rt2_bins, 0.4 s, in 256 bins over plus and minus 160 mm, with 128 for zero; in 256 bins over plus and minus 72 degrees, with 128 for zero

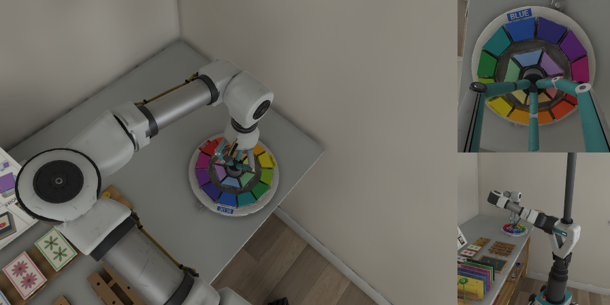R -46 -623 72, 0 0 -100, 31 -95 -1, 10, tips 0 -13 198, 10 5 198, -10 5 198. Base. Camera 136 -305 818, -20 -42 -88, -95 31 7

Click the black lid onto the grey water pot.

0 128 128 125 128 128 128 255 128 128 128 128 128 128 128 128 128 128 128 128
